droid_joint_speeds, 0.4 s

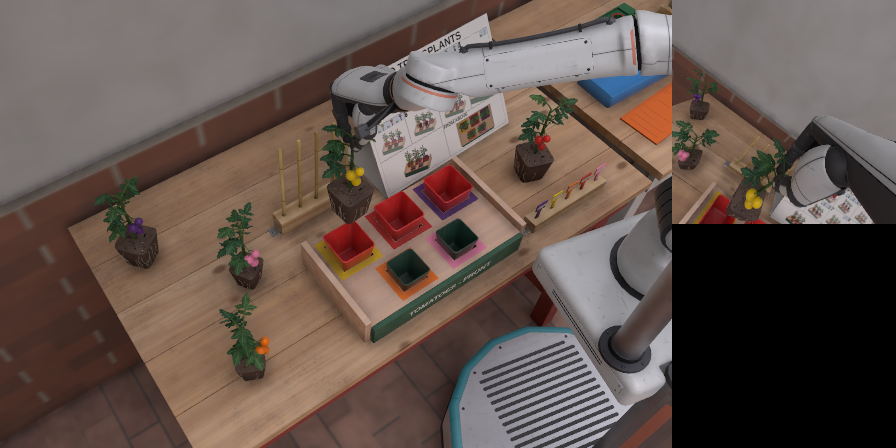R joints -60 6 105 -55 52 56, 438 477 1172, 8 3 -100, 96 26 8, 0, tips 21 55 176, 23 78 178, 9 64 90, -15 61 80, -31 59 73. Torso joints 595. Base. Camera -356 825 2119, 54 -21 -82, -37 -93 0

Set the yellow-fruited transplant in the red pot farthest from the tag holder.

[-0.14, 0.09, 0.14, -0.22, -0.03, 0.45, 1.00, 0.000, 0.000, 0.000, 0.000, 0.000, 0.000, 0.000, 0.000, 0.000, 0.000, 0.000, 0.000, 0.000, 0.000, 0.000, 0.000, 0.000, 0.000, 0.000]
